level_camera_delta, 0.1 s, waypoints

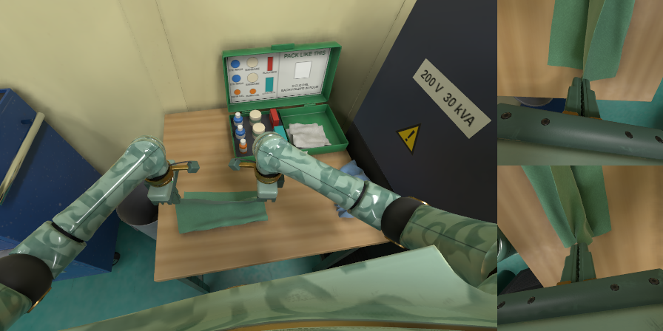R 41 604 294, -5 100 -4, 0 4 100, 2. L -213 606 287, 5 100 -3, 1 -3 -100, 2. Base. Head -11 56. Camera 687, 0 83 56, 100 0 0

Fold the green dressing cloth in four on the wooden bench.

R500518516491500500502 L500518515491500500503 E505499
